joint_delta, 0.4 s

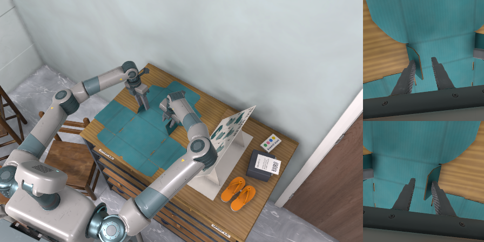R joints 109 30 -118 84 -65 63 -120, 706 -158 70, 6 22 -97, -25 -94 -22, 41. L joints 86 9 -75 54 -90 92 -150, 751 7 70, -6 -22 -97, -25 -94 23, 40. Torso joints 644. Base. Camera -111 -580 1544, 49 21 -85, 39 -92 0

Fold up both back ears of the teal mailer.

R434527542510503399472499 L443506545497541440473499 B500500500
